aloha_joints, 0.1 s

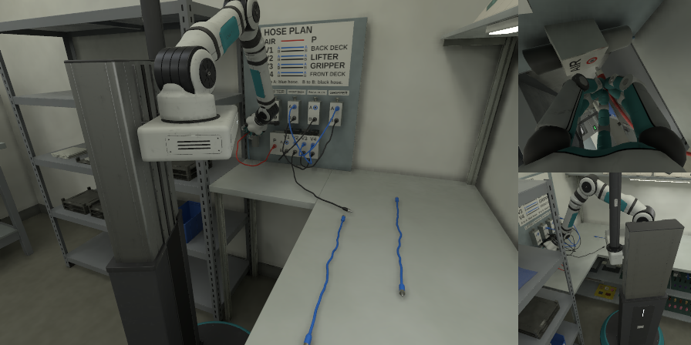R joints -66 56 95 -69 -42 -85, 190 694 190, -35 76 -54, -70 -60 -39, 8, tips 0 -11 145, 10 -3 145, 9 10 146, -8 9 146, -11 -3 145. Torso joints 895. Base. Camera 224 -713 530, 1 93 -37, 100 -2 -2
[-1.159, 0.985, 1.657, -1.209, -0.733, -1.492, 0.05, 0.000, -0.011, 0.145, 0.010, -0.003, 0.145, 0.009, 0.010, 0.146, -0.008, 0.009, 0.146, -0.011, -0.003, 0.145, 0.895, 0.000, 0.000, 0.000]

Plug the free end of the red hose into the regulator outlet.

[-1.160, 0.990, 1.649, -1.209, -0.729, -1.489, 0.00, 0.000, -0.008, 0.144, 0.006, -0.002, 0.143, 0.004, 0.005, 0.142, -0.003, 0.005, 0.143, -0.006, -0.002, 0.143, 0.895, 0.000, 0.000, 0.000]
